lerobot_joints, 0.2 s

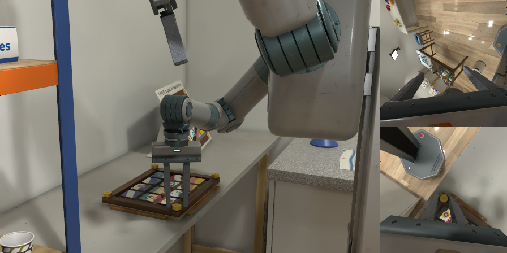R joints 39 34 -68 131 52 -106 153, 384 -133 48, -1 0 -100, 94 34 -1, 35. L joints 157 16 -134 132 150 -99 75, 273 262 519, -41 65 -64, -1 -70 -71, 128. Torso joints 877. Base. Camera 35 999 539, 26 -94 -23, -96 -27 1
{"right_j1.pos": 39.2, "right_j2.pos": 34.2, "right_j3.pos": -68.5, "right_j4.pos": 130.5, "right_j5.pos": 51.7, "right_j6.pos": -106.4, "right_j7.pos": 152.7, "right_grip.pos": 27, "left_j1.pos": 156.8, "left_j2.pos": 16.3, "left_j3.pos": -134.5, "left_j4.pos": 132.1, "left_j5.pos": 150.2, "left_j6.pos": -98.6, "left_j7.pos": 75.4, "left_grip.pos": 100, "t1.pos": 876.8, "forward.pos": 0.0, "left.pos": 0.0, "turn_left.pos": 0.0}

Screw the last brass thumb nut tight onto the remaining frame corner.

{"right_j1.pos": 44.6, "right_j2.pos": 30.8, "right_j3.pos": -67.9, "right_j4.pos": 129.9, "right_j5.pos": 57.1, "right_j6.pos": -109.5, "right_j7.pos": 155.9, "right_grip.pos": 27, "left_j1.pos": 156.8, "left_j2.pos": 16.3, "left_j3.pos": -134.5, "left_j4.pos": 132.0, "left_j5.pos": 150.1, "left_j6.pos": -98.6, "left_j7.pos": 75.3, "left_grip.pos": 100, "t1.pos": 876.6, "forward.pos": 0.0, "left.pos": -0.1, "turn_left.pos": 0.0}
